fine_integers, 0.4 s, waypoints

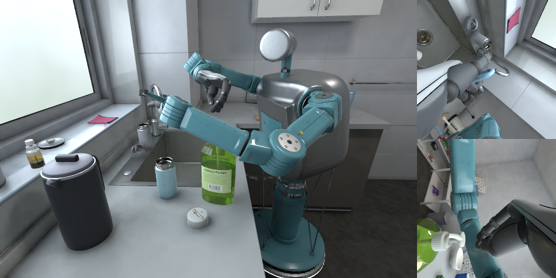R 474 240 538, 29 67 -68, -68 65 35, 0, tips 15 37 124, 21 51 126, 4 51 125. L 608 87 573, -11 -84 54, -19 55 82, 0, tips 65 -96 79, 22 -47 63, 5 -47 59. Base. Camera 624 828 695, -19 -90 -39, -98 22 -1
47446,24030,53796,-8019,23344,7963,0,1543,3726,12439,2070,5096,12576,381,5052,12508,60811,8726,57325,9859,-1958,1205,0,6525,-9573,7940,2234,-4737,6306,489,-4693,5888,0,0,0

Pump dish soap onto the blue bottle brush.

47123,24254,53702,-8264,23758,7941,0,1585,4982,12067,2024,4326,12238,430,4698,12357,61078,8996,56792,9805,-1590,949,0,6371,-9590,7927,2261,-4851,5910,467,-4817,5611,-2,20,2
